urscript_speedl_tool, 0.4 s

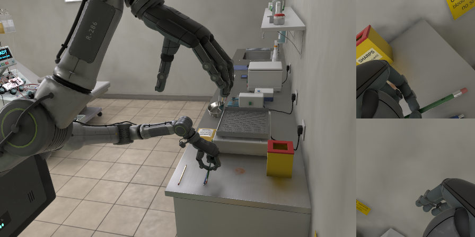R 15 179 577, 0 100 0, 96 0 -27, 114, tips 18 -13 147, 25 124 148, 5 125 149, -15 125 145, -33 123 122. L 90 787 1186, 1 100 1, -98 1 21, 0, tips 21 -46 128, 23 -64 130, 8 -54 75, -12 -51 67, -26 -49 61. Camera 1747, -3 40 92, 100 7 0

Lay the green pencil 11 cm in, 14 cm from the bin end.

speedl(in_tool([0.000, -0.001, 0.000, 0.00, 0.00, 0.00]), a=5) # right
rq_move(0) # right
set_thumb([0.000, 0.000, 0.000]) # right
set_index([0.000, 0.000, 0.000]) # right
set_middle([0.000, 0.000, 0.000]) # right
set_ring([0.000, 0.000, 0.000]) # right
set_little([0.000, 0.000, 0.000]) # right
speedl(in_tool([-0.034, 0.133, 0.076, 0.00, 0.00, -0.02]), a=5) # left
rq_move(254) # left
set_thumb([0.000, 0.000, 0.000]) # left
set_index([0.002, 0.002, -0.004]) # left
set_middle([0.000, 0.000, 0.000]) # left
set_ring([0.000, 0.000, 0.000]) # left
set_little([-0.002, -0.003, -0.003]) # left
